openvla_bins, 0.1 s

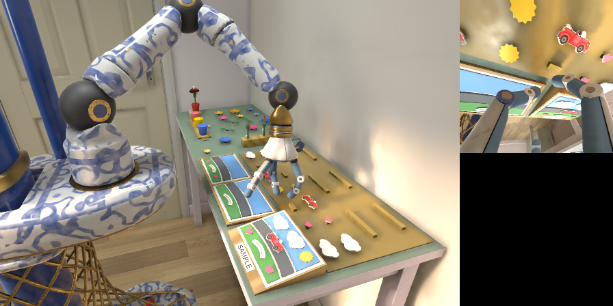R 127 104 749, -3 98 19, 20 19 -96, 83, tips 0 -1 143, 31 18 147, -97 56 127. Base. Camera 470, -3 -90 -44

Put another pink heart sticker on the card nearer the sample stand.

142 133 118 126 130 127 150 128 128 128 128 128 128 128 128 128 128 128 128
